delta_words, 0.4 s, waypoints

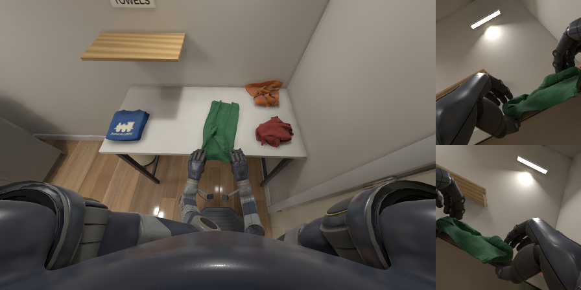R 69 689 330, -27 34 90, -4 -94 34, 42, tips 15 15 125, 21 72 125, 4 72 125, -13 72 121, -28 90 109. L -68 689 334, 27 34 90, -4 94 -34, 38, tips 15 -19 124, 21 -72 125, 4 -72 125, -13 -73 122, -27 -72 109. Base. Head 0 60. Camera 695, 0 87 50, 100 0 0

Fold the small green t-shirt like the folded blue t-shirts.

R up 2 near 2 tipaway 0 close 14t500508500i500491500m500492500r500492500l500500500 L up 2 near 2 tipaway 0 close 14t500493500i500508500m500508500r500508500l500508500 B500500500 E500499
